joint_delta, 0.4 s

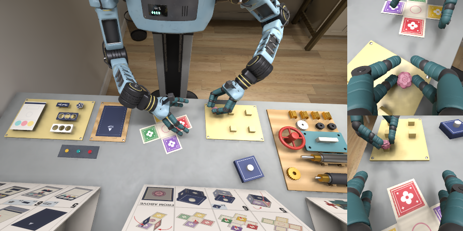R joints 10 4 -25 102 -125 82 -149, 407 68 856, -1 81 -59, 100 2 0, 112, tips 19 -66 131, 19 66 131, -19 66 131, -19 -66 131. L joints -37 48 10 134 73 -54 48, 353 196 847, 38 -61 -70, -85 -53 0, 14, tips 19 16 130, 19 -14 129, -19 -20 131, -19 19 131. Torso joints 688. Base. Camera 744 50 1445, -50 -3 -87, -6 100 0

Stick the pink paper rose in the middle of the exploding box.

R515511525515474545625491t500508500i500494500m500494500r500506500 L520510505530490479552499t500500500i500500500m500507498r500494498 B500500500
